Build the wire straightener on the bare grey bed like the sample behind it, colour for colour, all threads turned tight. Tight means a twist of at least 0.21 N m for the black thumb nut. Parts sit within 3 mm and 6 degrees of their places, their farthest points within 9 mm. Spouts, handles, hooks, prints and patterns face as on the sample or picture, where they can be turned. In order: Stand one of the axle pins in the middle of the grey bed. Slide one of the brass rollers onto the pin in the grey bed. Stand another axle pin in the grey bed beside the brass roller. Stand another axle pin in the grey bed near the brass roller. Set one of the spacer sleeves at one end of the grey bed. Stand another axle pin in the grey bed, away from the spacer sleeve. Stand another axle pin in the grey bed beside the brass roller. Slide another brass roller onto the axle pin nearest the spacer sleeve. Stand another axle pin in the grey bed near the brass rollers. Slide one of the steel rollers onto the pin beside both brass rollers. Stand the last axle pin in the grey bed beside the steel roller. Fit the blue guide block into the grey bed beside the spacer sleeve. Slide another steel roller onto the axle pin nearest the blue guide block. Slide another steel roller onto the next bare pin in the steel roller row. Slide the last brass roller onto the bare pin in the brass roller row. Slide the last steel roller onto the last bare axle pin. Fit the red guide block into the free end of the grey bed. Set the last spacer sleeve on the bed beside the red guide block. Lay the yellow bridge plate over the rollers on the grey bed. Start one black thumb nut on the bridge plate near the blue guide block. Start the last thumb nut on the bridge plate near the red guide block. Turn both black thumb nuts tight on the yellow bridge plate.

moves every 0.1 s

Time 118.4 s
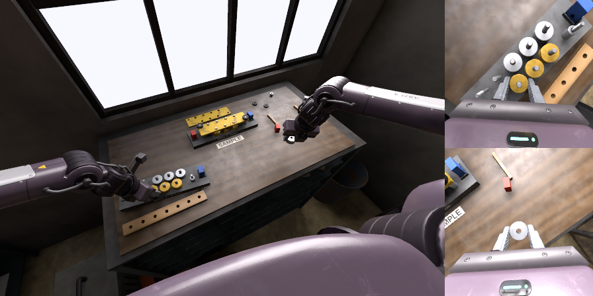C552 R569640369504594534599500489037e613551293 L435656320518594529585500448038e378550253

L499499499500500500507
hold
hold
hold
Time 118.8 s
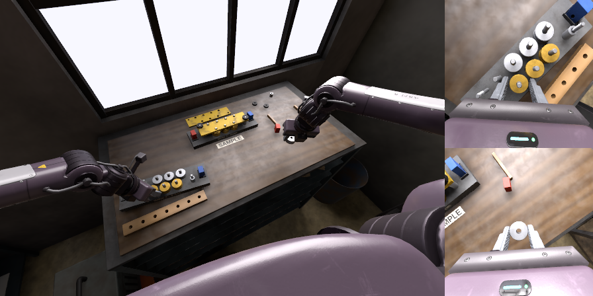C552 R569640369504594534599500489037e613551293 L435656320518594529585500448045e378550253

hold
R492498496500498500500 L499496498
R480498493500494500500 L499490498
R465498489501490500500 L499482498
